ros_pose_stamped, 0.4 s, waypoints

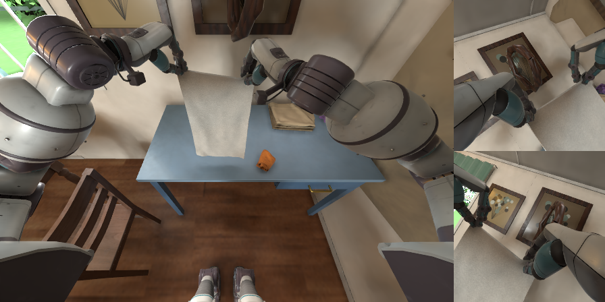R 581 -64 1314, 62 29 -73, 71 17 68, 0, tips 21 45 154, 31 65 155, 6 61 154. L 586 141 1338, 57 -28 -78, -70 34 -63, 0, tips 20 -48 154, 31 -58 153, 5 -62 155. Base. Head 0 52. Camera 99 0 1543, 62 0 -79, 0 -100 0
right_pose: {position: {x: 0.5810, y: -0.0644, z: 1.3136}, orientation: {x: 0.556, y: 0.745, z: 0.324, w: 0.177}}
right_gripper: {position: 0.0000}
right_thumb: {thumb_x: 0.0213, thumb_y: 0.0446, thumb_z: 0.1541}
right_index: {index_x: 0.0307, index_y: 0.0653, index_z: 0.1553}
right_middle: {middle_x: 0.0058, middle_y: 0.0611, middle_z: 0.1544}
left_pose: {position: {x: 0.5859, y: 0.1410, z: 1.3382}, orientation: {x: -0.498, y: 0.800, z: -0.283, w: 0.178}}
left_gripper: {position: 0.0000}
left_thumb: {thumb_x: 0.0195, thumb_y: -0.0481, thumb_z: 0.1535}
left_index: {index_x: 0.0306, index_y: -0.0580, index_z: 0.1534}
left_middle: {middle_x: 0.0049, middle_y: -0.0624, middle_z: 0.1548}
base: {forward: 0.0000, left: 0.0000, turn_left: 0.000}
head: {pan: 0.001, tilt: 0.908}

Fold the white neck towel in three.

right_pose: {position: {x: 0.5806, y: -0.0543, z: 1.3341}, orientation: {x: 0.529, y: 0.778, z: 0.282, w: 0.188}}
right_thumb: {thumb_x: 0.0230, thumb_y: 0.0658, thumb_z: 0.1471}
right_index: {index_x: 0.0292, index_y: 0.0516, index_z: 0.1497}
right_middle: {middle_x: 0.0064, middle_y: 0.0554, middle_z: 0.1515}
left_pose: {position: {x: 0.5823, y: 0.1528, z: 1.3365}, orientation: {x: -0.485, y: 0.806, z: -0.291, w: 0.175}}
left_thumb: {thumb_x: 0.0228, thumb_y: -0.0656, thumb_z: 0.1476}
left_index: {index_x: 0.0293, index_y: -0.0496, index_z: 0.1502}
left_middle: {middle_x: 0.0060, middle_y: -0.0556, middle_z: 0.1512}
head: {pan: 0.003, tilt: 0.909}
